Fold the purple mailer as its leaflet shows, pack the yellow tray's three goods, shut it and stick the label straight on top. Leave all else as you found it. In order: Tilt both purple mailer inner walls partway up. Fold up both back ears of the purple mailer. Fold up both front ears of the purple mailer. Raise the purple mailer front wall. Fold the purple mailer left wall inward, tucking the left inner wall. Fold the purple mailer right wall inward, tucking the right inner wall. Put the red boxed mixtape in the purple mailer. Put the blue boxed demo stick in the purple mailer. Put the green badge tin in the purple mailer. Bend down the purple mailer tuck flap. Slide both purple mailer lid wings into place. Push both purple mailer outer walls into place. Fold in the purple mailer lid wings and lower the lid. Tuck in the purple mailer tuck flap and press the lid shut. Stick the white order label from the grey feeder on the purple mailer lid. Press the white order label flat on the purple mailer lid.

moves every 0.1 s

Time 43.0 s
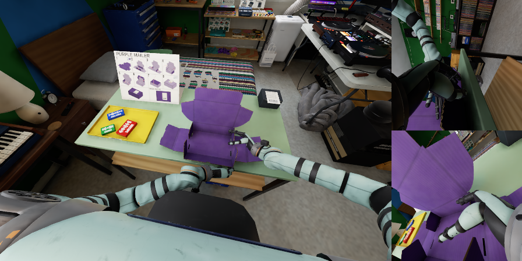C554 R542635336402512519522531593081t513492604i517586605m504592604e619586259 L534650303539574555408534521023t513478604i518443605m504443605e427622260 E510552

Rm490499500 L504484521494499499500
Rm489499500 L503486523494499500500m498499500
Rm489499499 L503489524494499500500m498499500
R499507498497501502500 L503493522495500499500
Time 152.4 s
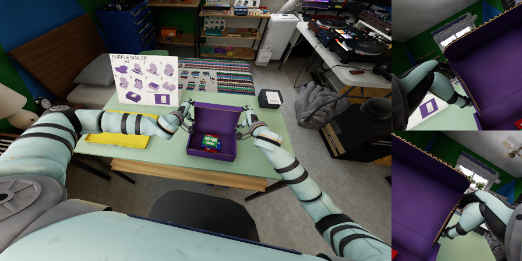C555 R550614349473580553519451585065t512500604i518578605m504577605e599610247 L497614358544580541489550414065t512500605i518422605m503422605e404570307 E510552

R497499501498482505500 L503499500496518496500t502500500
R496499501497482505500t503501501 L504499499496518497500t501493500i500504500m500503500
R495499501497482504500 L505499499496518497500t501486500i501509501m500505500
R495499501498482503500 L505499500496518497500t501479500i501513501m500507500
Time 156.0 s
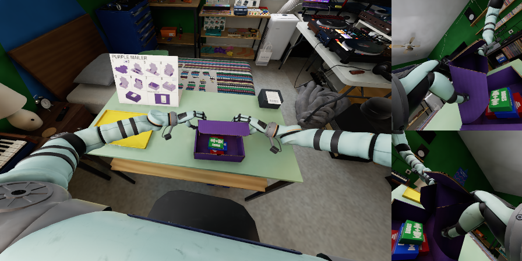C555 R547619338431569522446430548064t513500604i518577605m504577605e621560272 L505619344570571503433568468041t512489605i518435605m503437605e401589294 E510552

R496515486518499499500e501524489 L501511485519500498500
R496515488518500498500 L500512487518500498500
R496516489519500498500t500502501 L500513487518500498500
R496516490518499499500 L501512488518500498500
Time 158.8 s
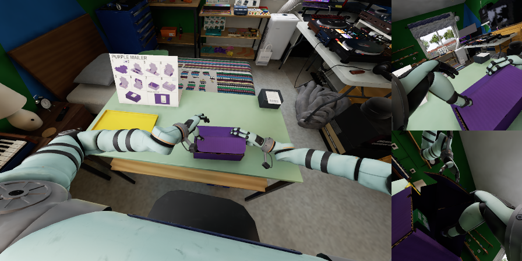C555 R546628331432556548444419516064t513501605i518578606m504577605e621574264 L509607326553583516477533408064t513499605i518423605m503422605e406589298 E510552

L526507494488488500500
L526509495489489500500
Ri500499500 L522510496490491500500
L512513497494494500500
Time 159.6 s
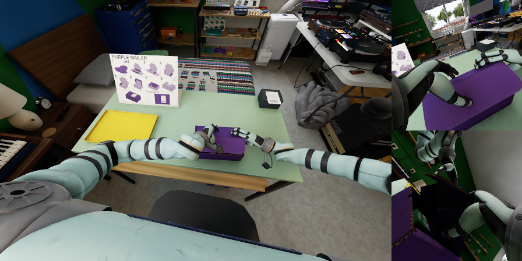C555 R546628331432556548444419516064t513501604i518577605m504577605e621574264 L522619324551585510494515401064t513499605i518423605m503422605e425601297 E510552

R513485510 L499503499
R520482514500499499500i500501501
R522484516498498497500i500501500
R509491517495497493500i500501500 Lm500501500
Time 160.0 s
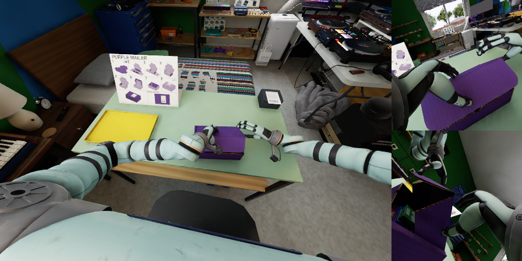C555 R554622337433558546442420516063t513502605i518577606m504577605e622568266 L522620324551586510494515401064t513499605i518423605m503422605e424602296 E510552

R494499519492496489500t500499500
R487503520491495486500
R486503520491494486500
R486502519491494486500
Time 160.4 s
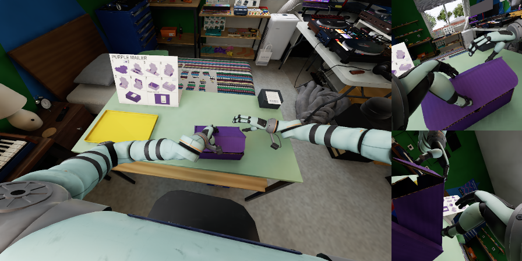C555 R551624346442574533427434520064t513501605i518577605m504578605e616560278 L522620324551586510494515401064t513499605i518423605m503422605e424602296 E510552

R486502519491494486500 Lt499499500
R487503519491494486500 Lt499499499m500502500
R487503520492494486500
R486503520492495486500
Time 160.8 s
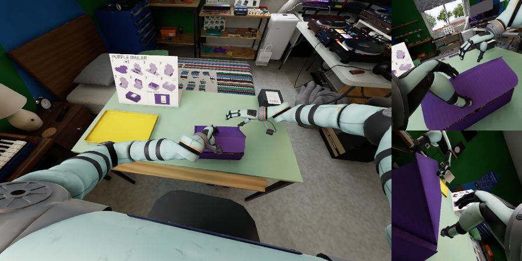C555 R546627354456588517414453520064t513501605i518577605m504578605e602553290 L522620324551586510494515401064t513499604i518423605m504422605e424602296 E510552

R486503520491495486500 Lt499499500
R486503519491494486500
R485504518492494486500
R482512511494496489500
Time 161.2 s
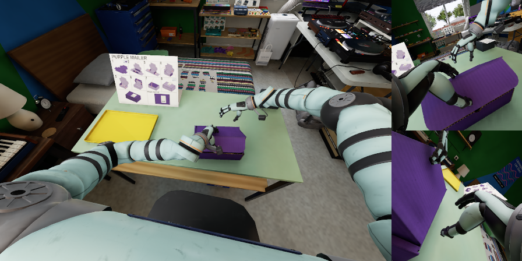C555 R540629362475597501405475516064t513501605i518577605m504578605e582554300 L522620324551586510494515401064t513499604i518423605m504422605e425602296 E510552

R480521503496498493500
R482526495 Lt498499501
R486525490
R493521488
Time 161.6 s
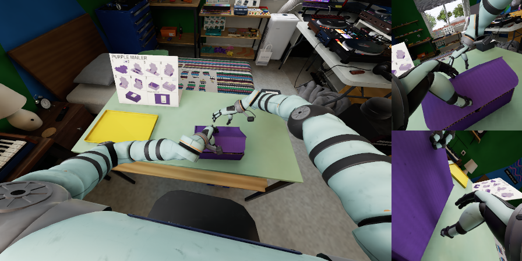C555 R533640362481598496403481515064t513501605i518577605m504578605e571564300 L522620323551585510494515401064t513499605i518423605m504422605e425602296 E510552

R498516489 Lm499502500
R500508493
Lt499500500
hold
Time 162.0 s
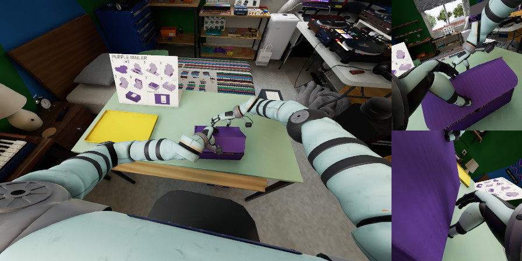C555 R532645359481598497403481515064t513501605i518577605m504578605e572566300 L522620324551585510494515401063t512499605i518423605m503422605e425602296 E510552

hold
Lt500500499
hold
R500498497
Lm500502500
hold
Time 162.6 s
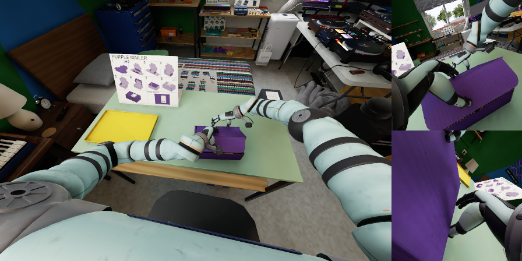C555 R533645359481598497403481515064t513501605i518577605m504578605e572566300 L522620324551585510494515401064t512499604i518423605m503422605e425602296 E510552

hold
L498501501507500500500t500493500i500505500m500501500
L497503503515499499500i500510500
L498504503517499499500i500505500m500499500
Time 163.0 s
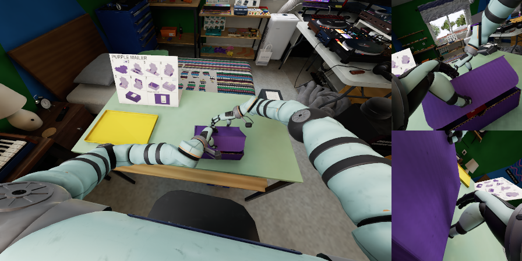C555 R533645359481598497403481515064t513501605i518577605m504578605e572566300 L521621325551583522495528404057t513496604i518429606m503424605e423603295 E510552

L498503503518499499500t500499501i500504500e497501497
R500498498 L499503503518500499500t500495501m500502500
L500504502518500499500t499491500i500503500m500503500
L500510497517500499500
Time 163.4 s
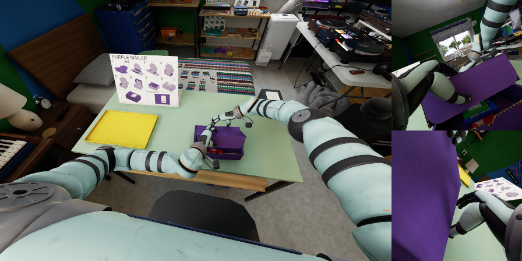C555 R533645359481598497403481515064t512501605i518577605m504578605e573566300 L521623327552574543496552415050t515491605i518431606m503425605e422604293 E510552

L500515492517500499500i500503500m500503500
Rt501500499 L500518491517500499500t499494500i500505500m500504500e503508491
L500518491515500499500e504507493
L500512492506500499500i500506500m500503500
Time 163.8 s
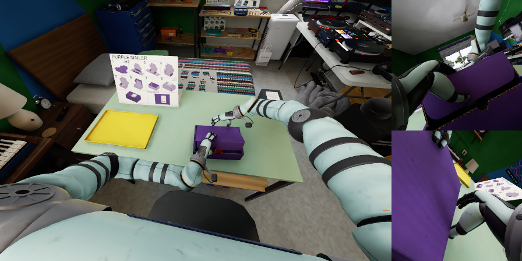C555 R533645359481598497403481515063t512502604i518577605m504578605e573566300 L520630324553562558497570428045t514488605i518432606m503428605e423608288 E510552

Rt502499500 L500505493495500500500t499495499i499507499
L500500493487500501500m500503500
L500498492483501501500t499495499
L500497493482501501500t499495500m500504500e498497502
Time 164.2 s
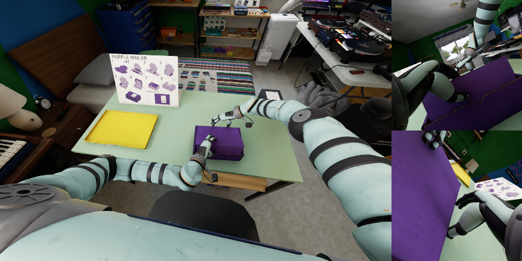C555 R533645359481598497403481515064t513501604i518577605m504578605e573566300 L520631321552573544496554416040t514484604i517435605m503429605e422608287 E510552

L500498493482500501500t500496500e500498503
Rt499500500 L500504493485500501500t500496500i500504500m500504500
L500510492490500501500t499507501i501495501
L500512493493500500500m500505499
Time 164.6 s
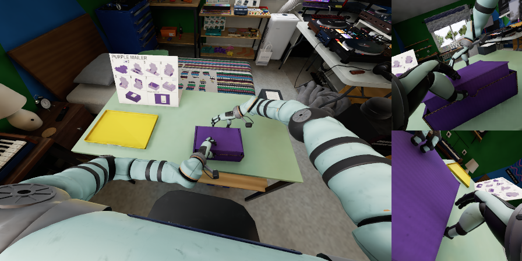C555 R533645359481598497403481515064t513501604i518577605m504578605e573566300 L520634317552581529496536407039t513484604i518436605m504429606e422609286 E510552

L500508495t499507500m500506499
Lm500506499
hold
Lm500505499
L501501498
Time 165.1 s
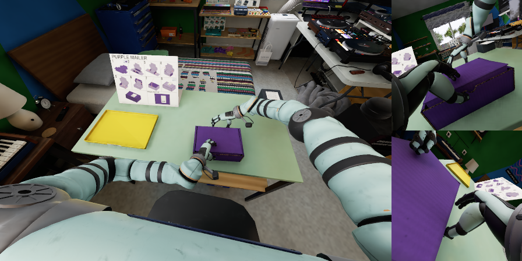C555 R533644359481598497403481515064t513501604i518577605m504578605e573566300 L520636317552581527496535406044t512489604i518432606m504432605e422609286 E510552

L501504497498500501500
L501508497m499504500
L501511497498500500500
L500508497498500500500
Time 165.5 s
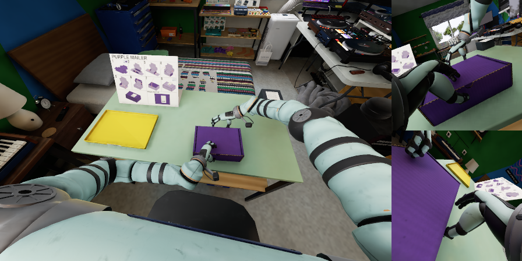C555 R533644359481598497403481515064t513501604i518577605m504578605e573566300 L521639316551582526495532405043t512489604i518432606m503434605e423610285 E510552

hold
Lm499503501
hold
R500498499t500503500i500498500m500499500 L500502500t500499501i500502500
R501489499t500509500i500492500m500494500 L500495500t500495500i500505499m500505500
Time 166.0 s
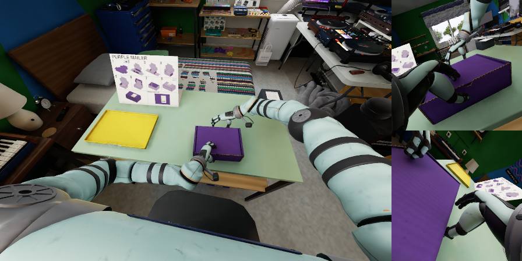C555 R533644359481598497403481515064t513501604i518577605m504577605e573566300 L521639316551582525495532405044t512489604i518432606m504432605e423610285 E510552

R504475499t500514500i500487500m500488500 L499484500e499497505
R511465497501501500500t500513500i500487500m500488500 L493471500m500501499e494494506
R519461495501503501500t500512500i500489500m500488500 L486463500t501487498i499508499m500503499e488491505
R524466491503507503500t500504500i500498500m500499500 L485466504501503502500t500501500i499500500m500500501e485485512
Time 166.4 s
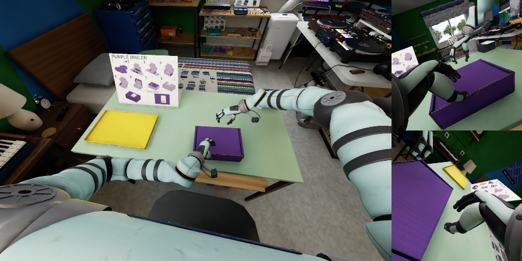C555 R537632358480598499403481518037t513515604i518563605m504565606e582551300 L517629316551582524495531405033t513483604i518438605m503436605e419608286 E510552

R527476487506512505500t500498500i500499500m500499500 L490475510503509505500t501493499i500504500m500503500
R529483486508515506500t500501500i500498500m500496500 L493482514503512507500t500505501i500497501m500500501
R529484486508515506500t500506499i500495499m500496499 L494484515503513508500
R528484485508515506500t500499500i500499500m500499500 L495484515504513508500
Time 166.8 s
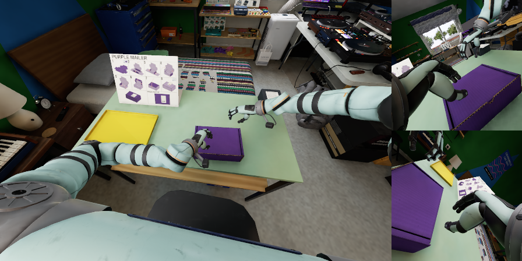C555 R548624354475596513410472532033t513516604i518561605m504562606e604542290 L514621321547586521480533408029t513480604i518439605m504438605e413596296 E510552

R527484485508515506500t500501500i501500500m500499500 L494484515504513508500
R526484485508515506500t501509498i500494499m500495499 L493484514504514508500
R526485485509515506500t500502500i500499500m500498500 L493483514504514508500e490457520
R526485486509515506500t500507499i499495499m500497499 L493483515503513508500
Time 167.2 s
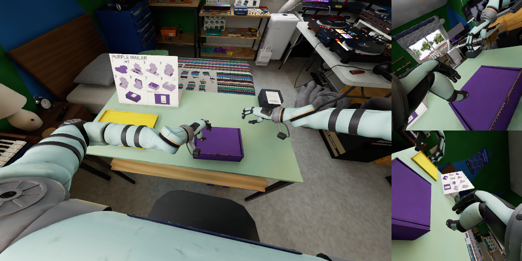C555 R561616348472590533424458550022t513523603i518556604m504558605e622546271 L510614328539590517454535418033t513483605i517438606m504438606e408579305 E510552

R527485486508515506500t499497501i500503501m500501500 L494484515503513508500
R526485486508515506500 L494484515504513508500
R526485486509516506500 L493484515504513508500
R526486486509516506500 L493484515503514508500
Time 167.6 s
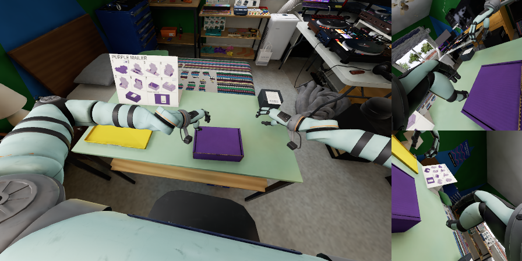C555 R573610343475583550441446560026t513520604i518559605m504559605e632558249 L507608335531594515435532431033t513483605i517438606m504438606e405563310 E510552

R526486486509516506500 L493484514503514508500
R526485487510516506500 L493484514504513508500
R526485487510516506500 L494485514504513508500
R527486487510516506500 L494485514503513508500
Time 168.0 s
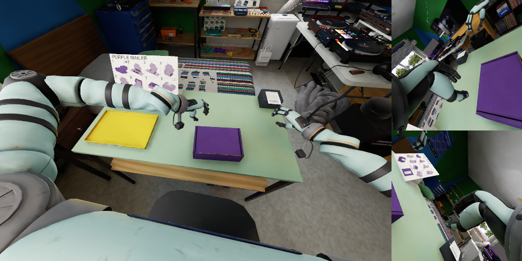C555 R585603338482573565460434563027t512520604i518559605m504559605e631575228 L505601342522596515419526448033t513483605i517438606m504438606e405547313 E510552

R527487487510517506500 L493484515503513508500
R527487487509517506500 L493484515504513508500
R527486487509517506500 L493484514504514509500
R526486487510517506500 L493484514504513509500
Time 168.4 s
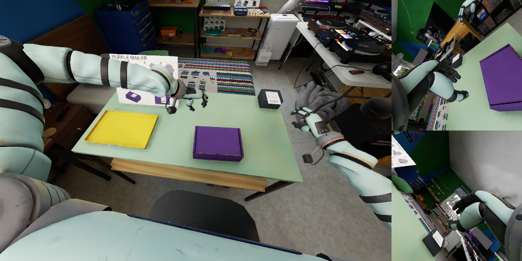C555 R597596333493563577481423561027t512520604i518559605m504559605e622592214 L502595349513598516407518468033t513483605i517438606m504438606e409530313 E510552

R526486487510517506500 L494483514504513508500e511479500
R526486488509516506500 L494484514503513508500e507492501
R525487488509516506500 L493485514503513508500e504500502
R517491491507512505500 L495489509502510506500e501505502
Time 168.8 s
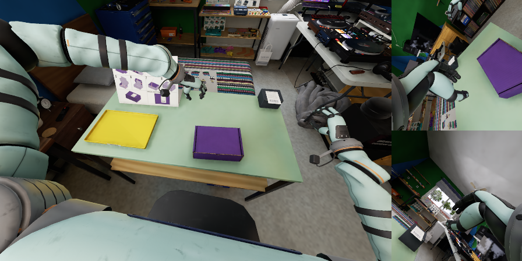C555 R609590327508552585502415552027t512520604i518559605m504559605e609605207 L499588356505598520401507487033t513483605i517438606m504438606e412524313 E510552

R507496496 Le500503501
hold
L500498498501500500500
hold
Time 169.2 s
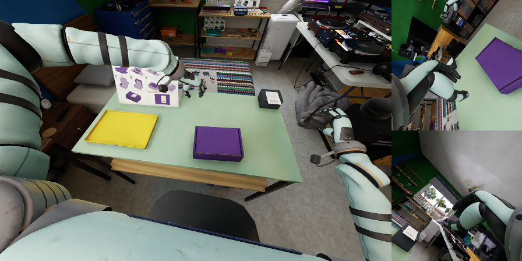C555 R612589327511550586506414550027t512520604i518559605m504559605e606608207 L498588357503598521401505491033t513483605i517438606m504438606e412525314 E510552

hold
hold
L499499500
hold
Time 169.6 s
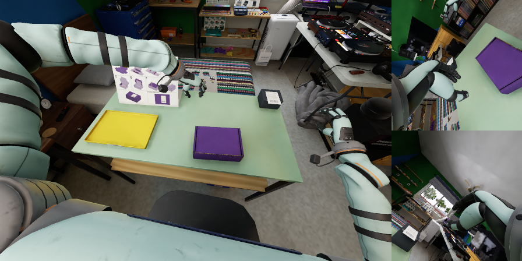C555 R612589327511550586506413550027t512520604i518559605m504559605e605608207 L498588357503598521401505491033t513483605i517438606m504438606e412525314 E510552

R498499500
hold
hold
R499499499
R499502499e499504501 L499502499e499509501
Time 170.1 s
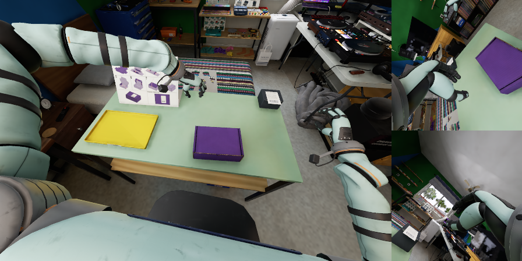C555 R611589327511550586506413550027t512520604i518559605m504559605e605608208 L498588357503598521401505491033t513483605i517438606m504438606e412525314 E510552

R499508499e498511502 L499508499e496523503
R500515500e499518502 L499516499499500500500e494536505
R500521500e499522502 L499522500e494541506
R499525500e497524501 L499526500e495542506
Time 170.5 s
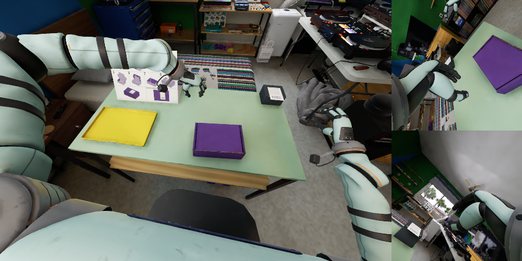C556 R611590325511550586506414550027t512520604i518559605m504559605e604609206 L498588355503598520401505491033t513483605i517438606m504438606e410532313 E510552

R499524499500500500500e497524501 L500524499e496538506
R499521499e498523501 L500521499e497534505
R500519499e499521502 L499519499e497531505
R500517499e500520502 L499518498e497528505
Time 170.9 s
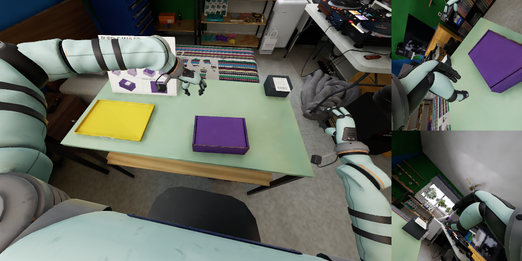C558 R610591321511551586506414550027t512520604i518559605m504559605e602608201 L497589350503598520401505491033t513483605i517438606m504438606e407537311 E510552

R499518499e500521501 L499518499e498528505
R499518499e500521502 L500518499e498529506
R500517499e499521502 L500518499e498530506
R500516499e499521502 L499516499e497529505
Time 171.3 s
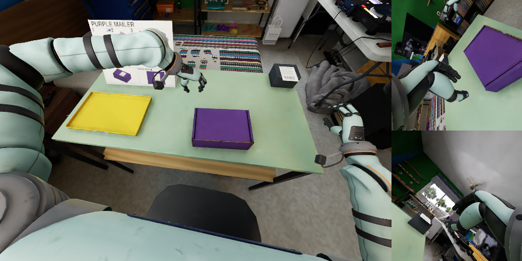C560 R609589316510551586506414550027t512520604i518559605m504559605e601607196 L496587345503598520401505491033t513483605i517438606m504438606e405539308 E510552

R499511498e501520502 L499511498e497526505
Re502514502 Le498519504
hold
hold
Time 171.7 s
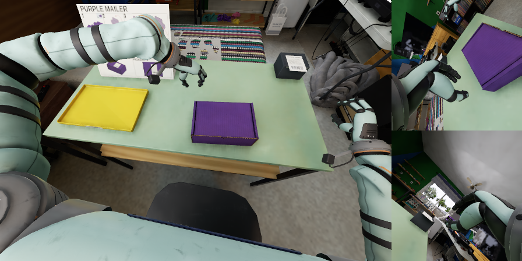C562 R608584312510551586506414550027t512520604i518559605m504559605e601605193 L496583341503598520401505490033t513483605i517438606m504438606e403539305 E510552

hold
L499500498
hold
R501504512
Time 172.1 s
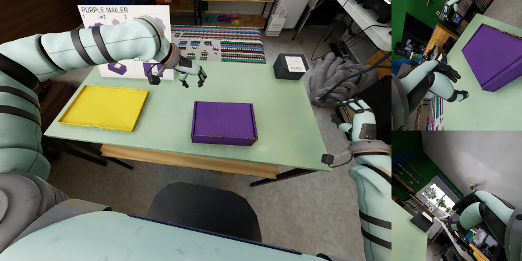C562 R609585312510550586506414550027t512520604i518559605m504559605e601606193 L496583341503598520401505491033t513483605i517438606m504438606e403540306 E510552

R503510531 L500499499501500500500
R504514544500501500500
R505515547 L500500500
R505515546
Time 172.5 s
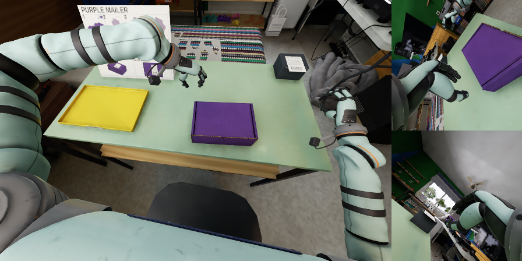C562 R610591329511550586507413550027t512520604i518559605m504559605e601610210 L496583341503598521401505491033t513483605i517438606m504438606e403540306 E510552

R505515545
R505514545
R505514546500501500500
R505514545
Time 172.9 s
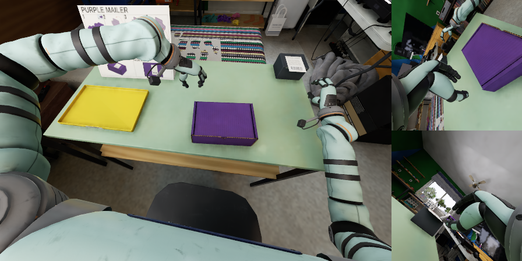C562 R613598350511550586507413549027t512520604i518559605m504559605e600610229 L496583341503598521401505491033t513483605i517438606m504438606e403540306 E510552

R505513543
R505510540
R505507538
R503503527
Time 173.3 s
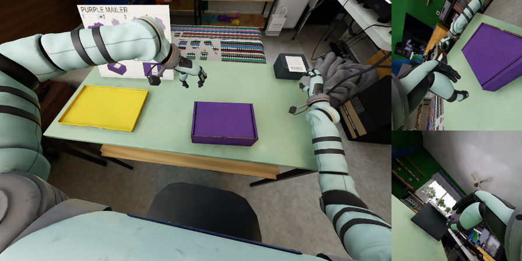C562 R615603369511550586507413549027t512520604i518559605m504559605e599605247 L496583341503598521401505491033t513483605i517438606m504438606e403540306 E510552

R501500510
R500499500
hold
hold
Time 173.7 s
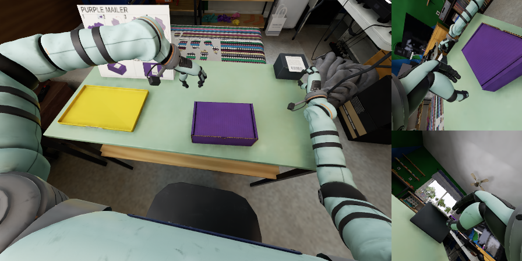C562 R616604372512550586507413549027t512520604i518559605m504559605e598604250 L496583341503598521401505491033t513483605i517438606m504438606e403540306 E510552

hold
hold
R500499500
hold
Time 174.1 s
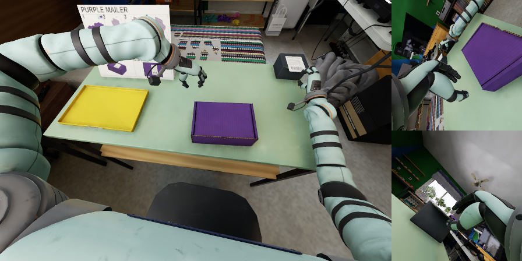C562 R616604372512550586507413550027t512520604i518559605m504559605e598604250 L496583341503598521401505491033t513483605i517438606m504438606e403540306 E510552

hold
R500498501
R502499512
R503499524
R503500524
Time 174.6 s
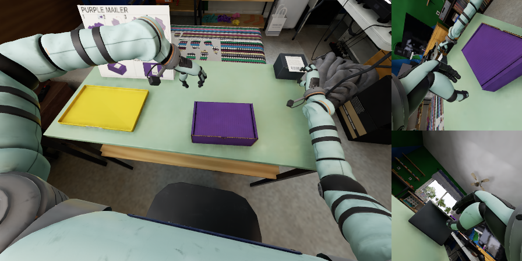C562 R617604378512550586507413549027t512520604i518559605m504559605e598600257 L496583341503598521401505491033t513483605i517438606m504438606e403540306 E510552

R502499519
R501498515
R501497512500500499500
R501497506
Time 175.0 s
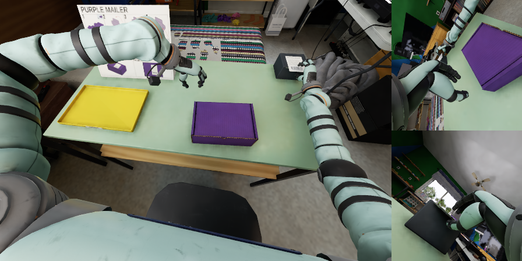C562 R618604385512550586506413549027t512520604i518559605m504559605e597594265 L496583341503598521401505491033t513483605i517438606m504438606e403540305 E510552

R500498501
hold
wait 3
R499498498
hold
